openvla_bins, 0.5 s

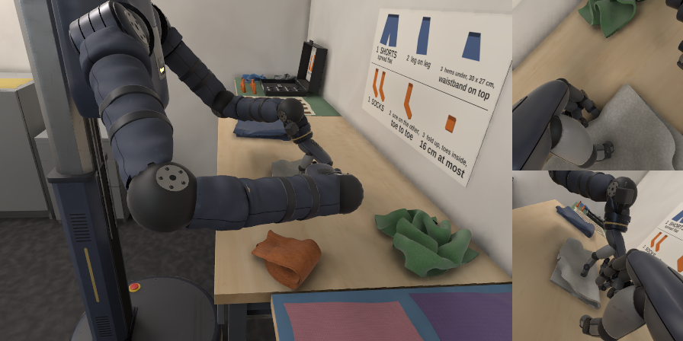R 130 61 817, -4 55 83, 1 -83 55, 30, tips 15 16 124, 15 78 125, 6 44 74, -10 40 66, -21 39 60. L 160 46 966, -17 93 34, -96 -23 14, 21, tips 15 -21 125, 15 -72 125, 6 -43 74, -10 -40 66, -21 -39 60. Base. Camera 624, 4 -89 -45

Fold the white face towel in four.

128 128 128 128 128 128 79 128 128 128 128 128 128 128 128 128 128 128 128 128 128 128 125 128 128 128 128 128 0 128 123 128 128 131 128 128 128 128 128 128 128 128 128 128 128 128 128
